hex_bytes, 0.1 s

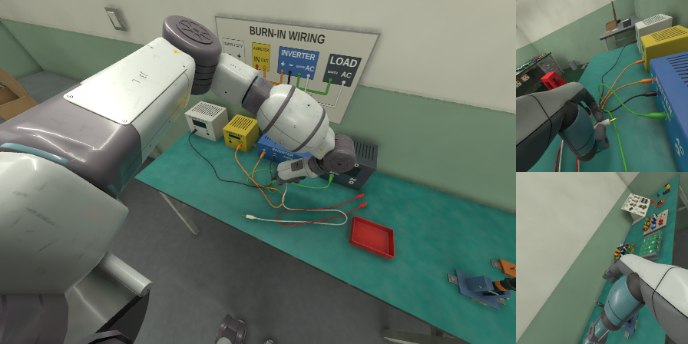R 591 322 -98, -2 19 98, 99 13 -1, 119, tips 21 -14 152, 30 130 154, 6 130 155. L 113 561 406, -1 99 17, 100 0 2, 0, tips 25 -45 133, 28 -71 136, 9 -56 78. Base. Head 26 51. Camera 624, 0 77 63, 100 0 0

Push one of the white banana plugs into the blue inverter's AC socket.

80080080080080080000080080080080080080080080080082F8498267DC8168EEFFF800800800800800800800800800800800800800800
